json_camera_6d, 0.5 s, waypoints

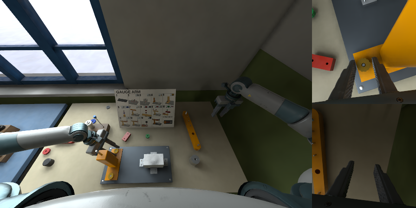R 420 74 713, 0 64 77, 100 -2 1, 46. L -256 297 660, 42 63 65, -16 76 -63, 37. Base. Head 0 50. Camera 735, 0 -64 -77
{"right": {"position": [0.420, 0.074, 0.713], "rotation": [-0.018, -0.765, 0.644, 1.000, -0.016, 0.009], "gripper": 0.046}, "left": {"position": [-0.256, 0.297, 0.660], "rotation": [0.895, -0.160, -0.415, -0.158, 0.758, -0.633], "gripper": 0.037}, "base": [0.000, 0.000, 0.000], "head": [0.001, 0.871]}

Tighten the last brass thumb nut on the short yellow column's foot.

{"right": {"position": [0.420, 0.074, 0.713], "rotation": [-0.018, -0.766, 0.643, 1.000, -0.016, 0.009], "gripper": 0.046}, "left": {"position": [-0.256, 0.298, 0.660], "rotation": [0.837, -0.005, -0.547, -0.382, 0.710, -0.592], "gripper": 0.031}, "base": [0.000, 0.000, 0.000], "head": [0.000, 0.871]}
